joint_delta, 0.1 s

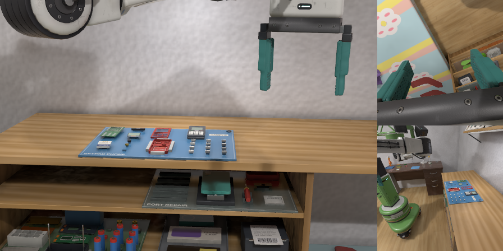R joints 26 99 80 110 -102 -96 -138, 381 -391 264, 0 0 -100, 0 100 0, 94. Torso joints 378. Base. Camera -319 -475 366, 91 33 -23, 35 -94 1

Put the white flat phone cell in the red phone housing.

R500500500500500500499500 B537498500
